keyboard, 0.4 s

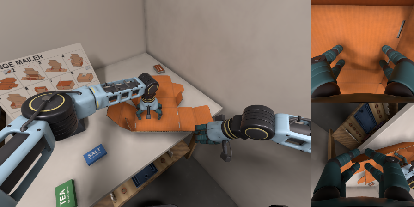R 175 476 253, -36 88 30, -93 -37 -1, 9, tips 19 -13 131, 19 12 131, -19 12 131, -19 -13 131. L -30 550 417, 0 100 10, -100 0 -2, 81, tips 19 49 131, 19 -48 131, -19 -49 131, -19 48 131. Base. Head -6 48. Camera 569, 0 74 67, 100 0 0

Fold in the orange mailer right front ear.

R> d6 f29 w15 k1 x1 L> z2
